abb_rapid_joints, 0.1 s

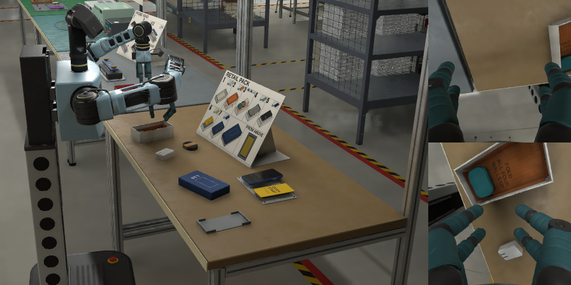R joints 97 -7 -90 71 114 -94 81, 360 123 117, -30 0 -96, 95 -3 -30, 40, tips 19 -29 131, 19 28 131, -19 28 131, -19 -28 131. L joints -38 87 66 123 104 -115 123, 330 388 197, 0 0 -100, 0 -100 0, 112, tips 19 66 131, 19 -66 131, -19 -66 131, -19 66 131. Torso joints 595. Base. Camera 41 -2232 962, 21 90 -38, 97 -22 1
T_ROB_R: MoveAbsJ [97.3,-7.3,-90.0,71.4,114.0,-94.3,81.3], vmax, fine, tool0;
T_ROB_R: g_MoveTo 40.4;
T_ROB_R: Set_thumb [18.6,-28.6,131.2];
T_ROB_R: Set_index [18.6,28.0,130.9];
T_ROB_R: Set_middle [-18.6,28.4,130.9];
T_ROB_R: Set_ring [-18.6,-28.2,130.9];
T_ROB_L: MoveAbsJ [-37.5,86.7,66.0,122.8,104.0,-115.1,123.3], vmax, fine, tool0;
T_ROB_L: g_MoveTo 111.7;
T_ROB_L: Set_thumb [18.6,66.0,131.1];
T_ROB_L: Set_index [18.6,-66.1,131.0];
T_ROB_L: Set_middle [-18.6,-66.1,131.0];
T_ROB_L: Set_ring [-18.6,66.1,131.1];
Set_torso [594.7];
Set_base [0.0,0.0,0.0];

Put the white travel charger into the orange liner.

T_ROB_R: MoveAbsJ [99.1,6.5,-92.0,90.7,111.0,-88.3,100.8], vmax, fine, tool0;
T_ROB_R: g_MoveTo 49.2;
T_ROB_R: Set_thumb [18.6,-33.3,131.2];
T_ROB_R: Set_index [18.6,33.4,130.9];
T_ROB_R: Set_middle [-18.6,32.2,130.9];
T_ROB_R: Set_ring [-18.6,-33.5,130.9];
T_ROB_L: MoveAbsJ [-37.5,86.7,66.0,122.9,104.0,-115.1,123.4], vmax, fine, tool0;
Set_base [0.0,0.1,0.0];
